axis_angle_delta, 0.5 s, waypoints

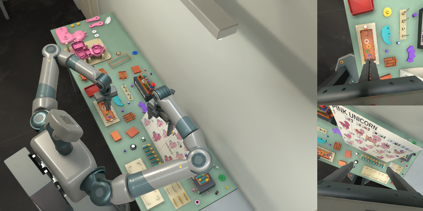R 505 -132 1112, 0 0 -100, 0 -100 0, 128. L 450 253 911, 1 1 -100, 97 -25 0, 3. Base. Camera -99 -673 2421, 43 39 -81, 72 -70 4

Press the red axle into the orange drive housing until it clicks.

right position: 0.0 0.0 0.0
left position: -0.3 -0.1 -2.5; rotation: -0.23 0.21 -0.95 0.8; gripper: 0.0
